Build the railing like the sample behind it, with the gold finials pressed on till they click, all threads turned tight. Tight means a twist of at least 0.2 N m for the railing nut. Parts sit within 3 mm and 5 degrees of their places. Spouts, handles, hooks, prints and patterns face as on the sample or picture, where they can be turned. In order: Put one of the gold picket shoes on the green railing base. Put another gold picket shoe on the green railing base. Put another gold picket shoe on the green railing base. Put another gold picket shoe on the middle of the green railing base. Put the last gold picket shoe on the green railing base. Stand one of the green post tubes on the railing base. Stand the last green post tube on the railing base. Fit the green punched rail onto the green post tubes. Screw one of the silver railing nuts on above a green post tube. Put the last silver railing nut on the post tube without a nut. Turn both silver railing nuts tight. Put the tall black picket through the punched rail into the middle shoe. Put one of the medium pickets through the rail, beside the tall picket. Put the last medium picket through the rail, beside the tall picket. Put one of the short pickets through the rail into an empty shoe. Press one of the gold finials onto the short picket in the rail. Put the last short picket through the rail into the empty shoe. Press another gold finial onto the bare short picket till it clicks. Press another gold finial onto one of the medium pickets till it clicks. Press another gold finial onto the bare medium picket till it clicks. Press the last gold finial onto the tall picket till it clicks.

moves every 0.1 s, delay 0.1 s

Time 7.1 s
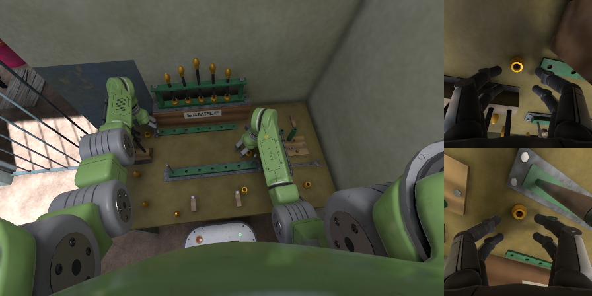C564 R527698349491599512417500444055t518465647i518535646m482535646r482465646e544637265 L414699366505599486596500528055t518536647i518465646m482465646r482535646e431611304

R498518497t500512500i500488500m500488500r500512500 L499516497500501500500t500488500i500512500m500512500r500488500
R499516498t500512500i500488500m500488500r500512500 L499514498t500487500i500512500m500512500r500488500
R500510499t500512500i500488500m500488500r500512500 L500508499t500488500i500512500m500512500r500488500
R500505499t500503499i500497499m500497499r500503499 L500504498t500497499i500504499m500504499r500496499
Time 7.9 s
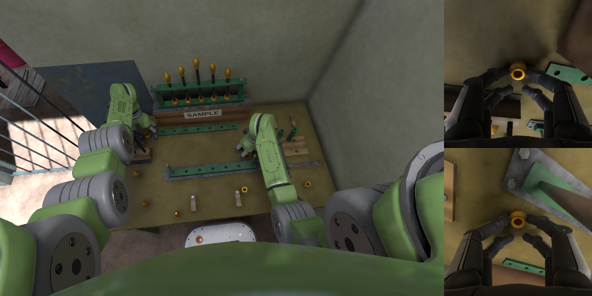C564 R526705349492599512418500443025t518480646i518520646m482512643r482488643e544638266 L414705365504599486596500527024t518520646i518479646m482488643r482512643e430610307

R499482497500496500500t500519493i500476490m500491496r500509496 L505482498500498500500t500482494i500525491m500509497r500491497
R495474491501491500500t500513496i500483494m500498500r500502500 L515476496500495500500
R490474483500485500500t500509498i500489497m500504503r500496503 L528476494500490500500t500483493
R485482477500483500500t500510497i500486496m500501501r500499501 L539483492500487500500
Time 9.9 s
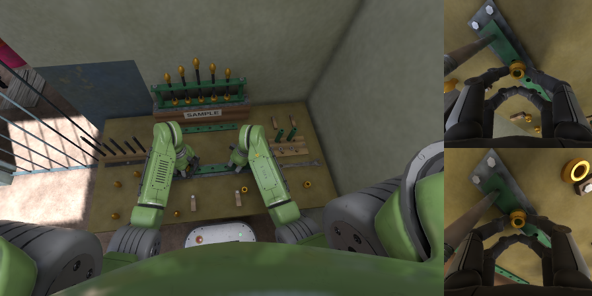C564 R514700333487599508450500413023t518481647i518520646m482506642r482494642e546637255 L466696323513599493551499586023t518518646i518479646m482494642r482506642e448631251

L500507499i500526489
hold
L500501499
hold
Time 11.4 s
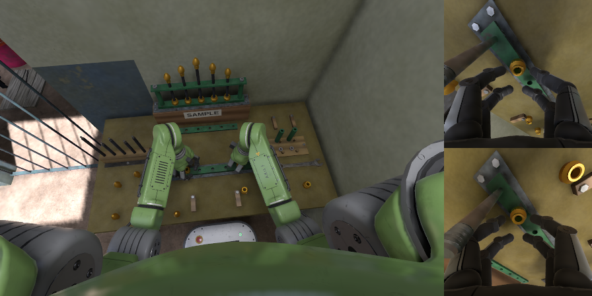C564 R514696332487599507452500412045t518470646i518531646m482520644r482480644e546636254 L465695323513599493550500587043t518529647i518469647m482481645r482519645e448631250

R539486497500486500500m500508501r500492501 L497453507500483502500t500499500i500503500m500494501r500506501
R549501498500485500500 L494456510500483502500
R553508498499484500500i500499500 L484465509500484502500
R555510496499484499500 L472475506500484502500
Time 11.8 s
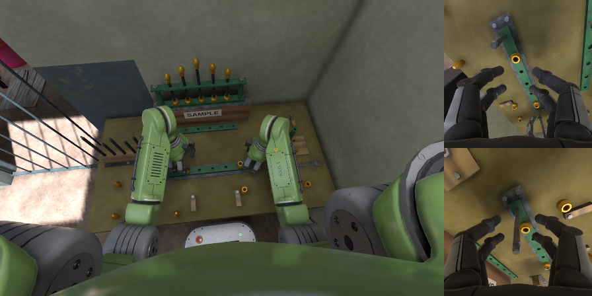C564 R530690332485599505470501404056t518464647i518536646m482534646r482466646e546634252 L463675326511599497528500596046t518531647i518469647m482471647r482530646e448626253

R555508493500484499500 L461487502500483502500
R554505489500485499500 L454496498500483503500
R553501485500491499500 L452501495500483503500
R552498481500497499500 L453503494500483503500
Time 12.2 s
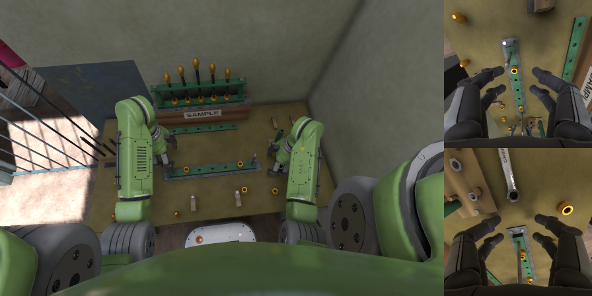C564 R554693328484599501494500400056t518464647i518536646m482535646r482465646e545633253 L447669328509600500502500600046t518531647i518469647m482470647r482530647e447624253

R551498476 L454506491499483503500
R546500471 L454508488499483503500
R537504469 L455510486499483503500
R527509470 L456511484499483504500e498502496
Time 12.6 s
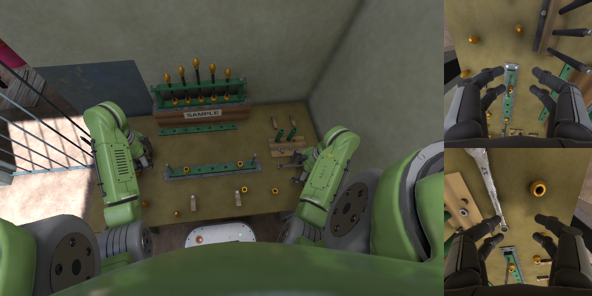C564 R576692319484599501497500400056t518464647i518536646m482535646r482465646e544631253 L426671325506600501476500597046t518531647i518469647m482470647r482530647e445625252

R515515480 L457510484499483504500e497501498
R506519491e498501499 L459511484499483503500
R502513497 L466509487499486502500
L476506491499491502500
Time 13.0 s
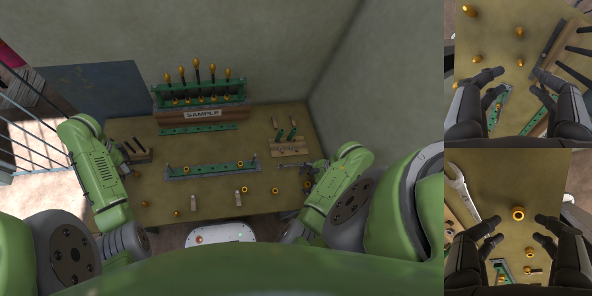C564 R583699310484599501497500400056t518464647i518536646m482535646r482465646e543632252 L407676318502600501451500587046t518531647i518469647m482470647r482530647e443626252

L487504494499495502500
L496501498500498501500
hold
hold
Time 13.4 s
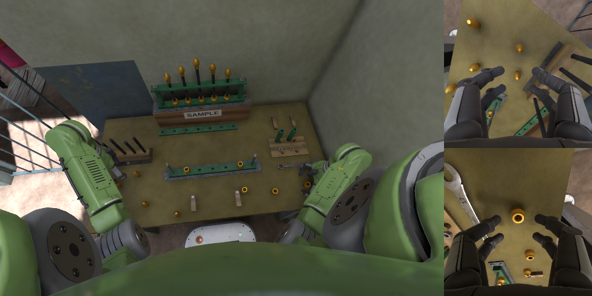C564 R584700310485599500497500400056t518464647i518536646m482535646r482465646e543632252 L401678316500600500443500582046t518531647i518469647m482470647r482530647e442627252

hold
hold
R497503499t500505500i500495500m500496500r500504500 L500499499
R495507499
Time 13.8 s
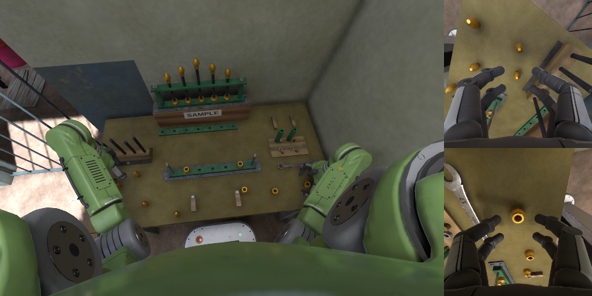C564 R584700310485599500497500400056t518464647i518536646m482535646r482465646e543632252 L401678316500600500444500583046t518531647i518469647m482470647r482530647e442627252

R495508499t500501500i500499500m500499500r500501500
R497508499501499499500t500505499i500493499m500492499r500508499
R499507499t500501500i500498500m500498500r500502500
R500506499500500500500t500505499i500494499m500494499r500506499
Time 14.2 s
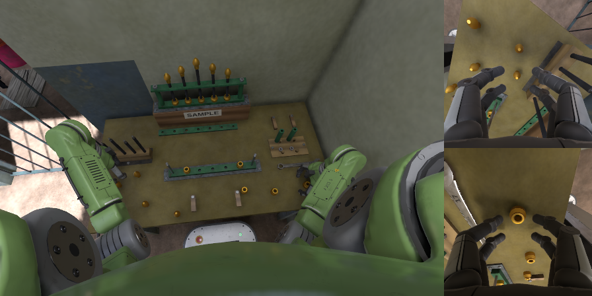C564 R582703310485599501497500400047t518469646i518532646m482531646r482469646e542632251 L401677316500600500444500583046t518531647i518469647m482470647r482530647e442627252

R500505499t500499501i500501501m500502501r500498501
R501503500
R501501500
R500501499t500499500i500502500m500501500r500499500
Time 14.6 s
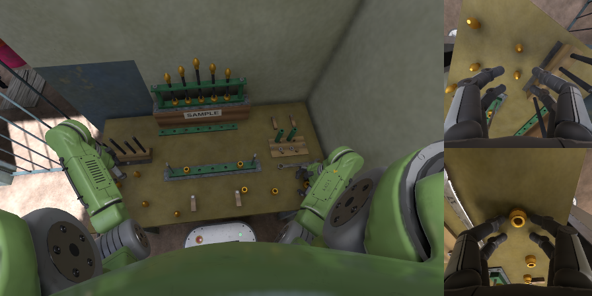C564 R582705310485599500497500400042t518471647i518529646m482529647r482471647e542633251 L401677316500600500444500583046t518531647i518469647m482470647r482530647e442627252

Rt500499500
hold
Rt500503500i500499501m500497500r500503500
R500501498t500509500i500492501m500491500r500509500
R500502498t500512500i500489501m500488500r500512500
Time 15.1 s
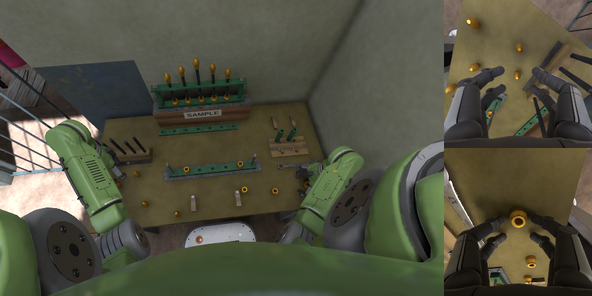C564 R582705310486599501497500400042t518472647i518529646m482529647r482471647e542633251 L401678316500600500444500583046t518531647i518469647m482470647r482530647e442627252

Rt500511500i500488500m500488500r500512500
R500503499500500501500t500500499i500489500m500494500r500506500
Rt500502499i500497499m500498499r500502499
R500502500t500509497i500488496m500491496r500509496
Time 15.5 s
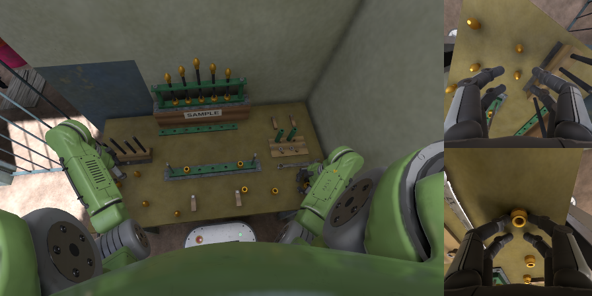C564 R582705310486599500497499400028t518480647i518523647m482517647r482483647e543633251 L401678316500600500444500583046t518531647i518469647m482470647r482530647e443627252

R499493502501500501500t500516494i500480492m500482492r500517492
R497483506t500518493i500474490m500479490r500521490
R491477517m500486493r500514493
R485476529t500518493i500474490r500512495
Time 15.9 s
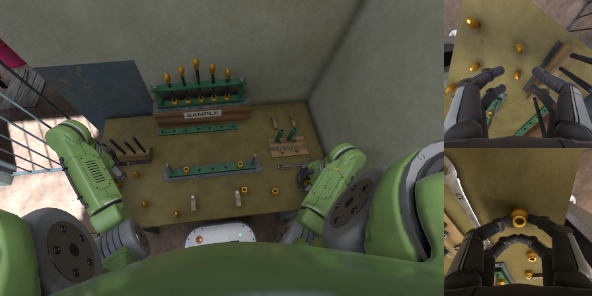C564 R581701312485599500497500400024t518483646i518522646m482505642r482494642e542632251 L400677316500600500444500583046t518531647i518469647m482470647r482530647e442627252

R480476537
R476478540
R471482539
R466485537
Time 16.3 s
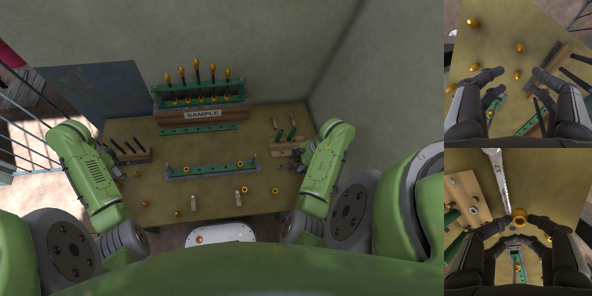C564 R571691328485599500497500400023t518483646i518522646m482506642r482495642e547631258 L401677316500600500444500583046t518531647i518469647m482470647r482530647e442627252

R461488532
R458489529501501500500
R455492526
R454494523
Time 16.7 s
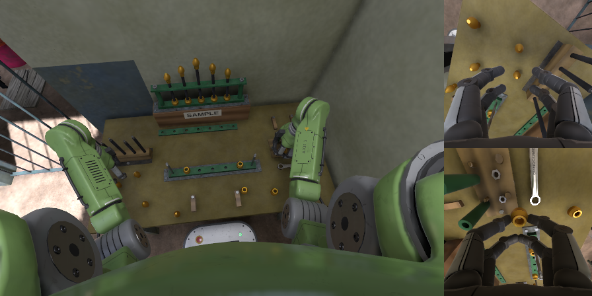C564 R554686343486599500496500400023t518483646i518522646m482506642r482495642e548631266 L401677316500600500444500583046t518531647i518469647m482470647r482530647e442627252

R452496520t500516493i500475490m500490495r500510495
R450498516500501501500
R449500507
R449503497
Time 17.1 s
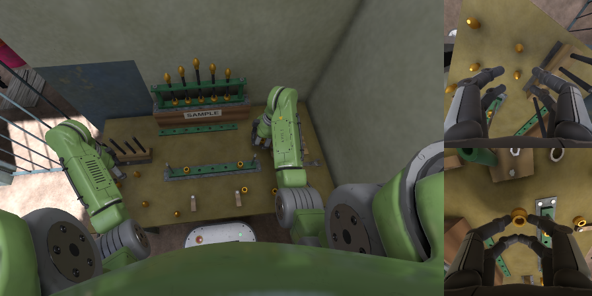C564 R532685351486599500495499400024t518483646i518522646m482506642r482495642e545630274 L401677316500600500444500583046t518531647i518469647m482470647r482530647e442627252

R452506484
R457508474
R463510465
R467512462
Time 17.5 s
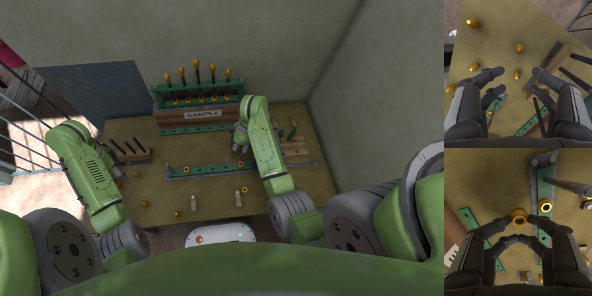C564 R512688344486599501495500400024t518483646i518522646m482506642r482495642e542632271 L401678315500600500444500583046t518531647i518469647m482470647r482530647e443627251

R472516464
R477519470
R486521482
R495521493
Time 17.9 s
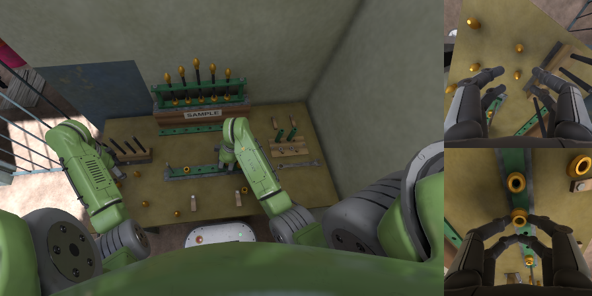C564 R500695330486599501495500400024t518483646i518522646m482506642r482495642e543635261 L401677316500600500444500583046t518531647i518469647m482470647r482530647e442627252

R500514498
R501506499
hold
hold
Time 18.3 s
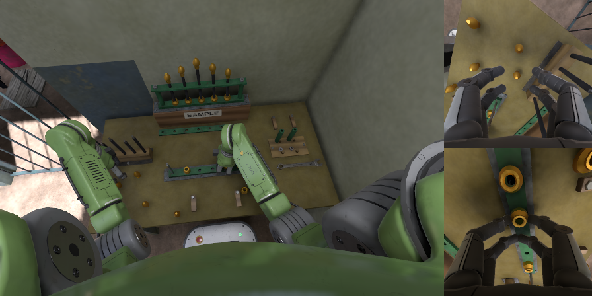C564 R499700329485599501495500400023t518483646i518522646m482506642r482495642e543637260 L401678316500600500444500583046t518531647i518469647m482470647r482530647e442627252

R501502498t500509497i500486496m500494498r500506498
R501503499t500501500i500499500m500499500r500501500
Rt500499500i500501500m500501500r500499500
Rt500498500i500501500m500501500r500499500
Rt500498500i500501500m500502500r500498500
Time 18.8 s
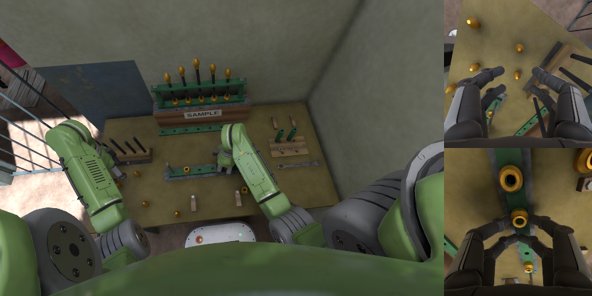C564 R499701329485599501495500400026t518482646i518524647m482507643r482493643e543637260 L401678316500600500444500583046t518531647i518469647m482470647r482530647e442627252

R501498498500501500500t500498500i500502500m500502500r500497500
R502490498501503500500t500492500i500508500m500514502r500485502
R502482497501507500500t500487500i500513500m500521503r500478503
R505482495500517500500t500487500i500512500m500522503r500478503
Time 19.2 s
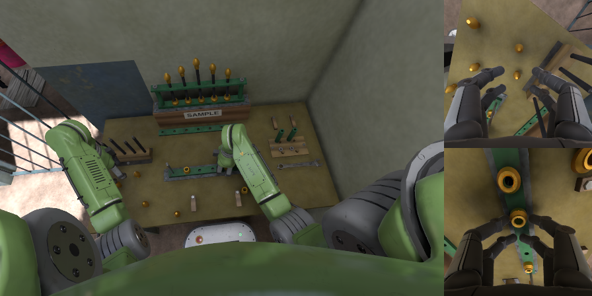C564 R499699329485599501493500400034t518478647i518527647m482512643r482488643e543637259 L401678316500600500444500583046t518531647i518469647m482470647r482530647e442627252

R508486493499528500500i500506500m500515502r500485502
R511490491500533500500i500501500m500508501
R512494489500533500500i500498500m500504500
R513498488500533500500r500498500
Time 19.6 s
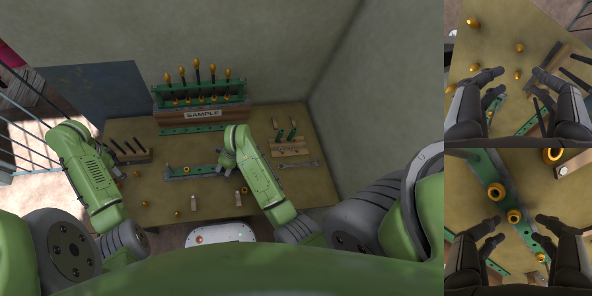C564 R502693326487599507457500410057t518465647i518537647m482533647r482466647e546636254 L401678316500600500444500583046t518531647i518469647m482470647r482530647e442627252

R514500487500533500500
R514501487500533500500
R514501488500533500500
R514502488500533500500
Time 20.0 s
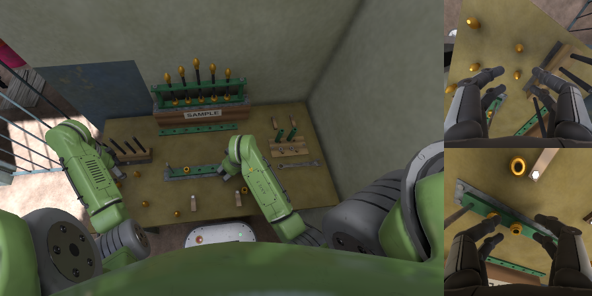C564 R508693321491599512419500441055t518465647i518536647m482535646r482465647e550636246 L401678316500600500444500583046t518531647i518469647m482470647r482530647e442627252

R514501488500533500500
R513501488500533500500
R513501488500533500500
R513501488500534500500
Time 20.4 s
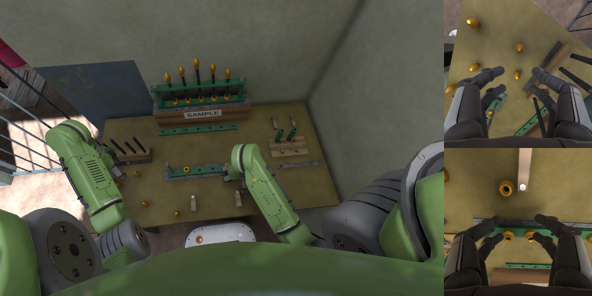C564 R515693316499599515400500494055t518465647i518536647m482535646r482465647e555636240 L401678316500600500444500583046t518531647i518469647m482470647r482530647e442627252

R514501488500534500500
R514501488500533500500
R513501488500533500500
R512504489500533500500
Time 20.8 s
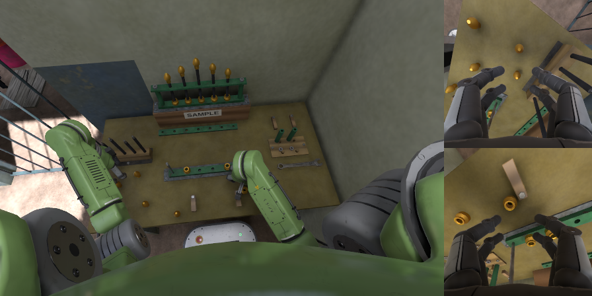C564 R520694311506599514408500538055t518465647i518536647m482535646r482465647e557636237 L401678316500600500444500583046t518531647i518469647m482470647r482530647e442627252

R511507491499531500500
R508512494499519500500
R504516496500506500500
R502511498
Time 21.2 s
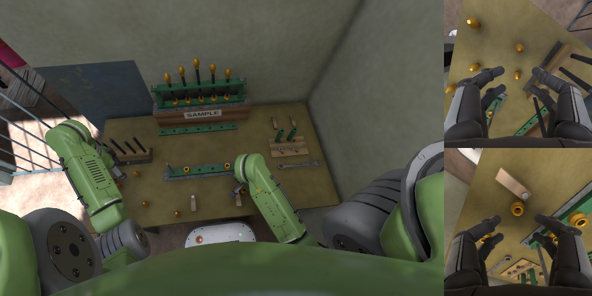C564 R525697308511599510431500573055t518465647i518536647m482535646r482465647e557636235 L401677316500600500444500583046t518531647i518469647m482470647r482530647e442627252

hold
hold
R498508499t500503500i500497500m500497500r500503500
R496516499t500508500i500491500m500492500r500508500
